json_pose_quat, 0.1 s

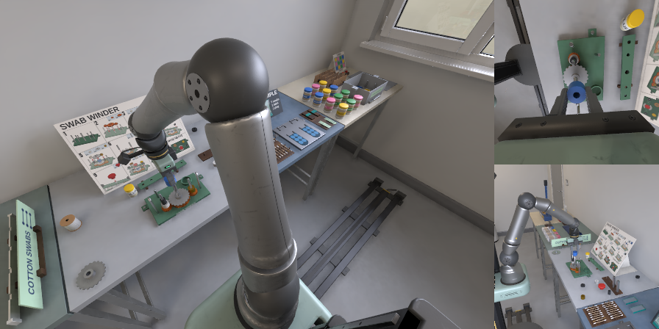R 492 33 147, 1 0 -100, 100 0 1, 33. Base. Camera -6 99 675, 53 -43 -73, -64 -77 0
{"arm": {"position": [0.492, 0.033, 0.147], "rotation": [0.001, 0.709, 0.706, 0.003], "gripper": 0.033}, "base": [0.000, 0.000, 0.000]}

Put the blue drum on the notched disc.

{"arm": {"position": [0.490, 0.030, 0.143], "rotation": [0.000, 0.708, 0.706, 0.001], "gripper": 0.027}}
